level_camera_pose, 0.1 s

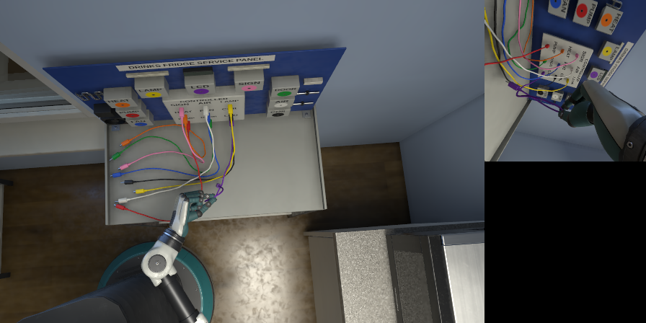R -86 1072 90, 86 34 37, -33 -16 93, 0, tips 16 41 124, 17 51 125, 6 45 63, -10 43 56, -22 42 51. Base. Camera 1270, 0 98 18, 100 0 0
R479768273586534537467484593000t500500500i500500500m500500500r500500500l500500500 B500500500

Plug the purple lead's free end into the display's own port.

R487768272590533528476485596000t502520491i503479490m500500501
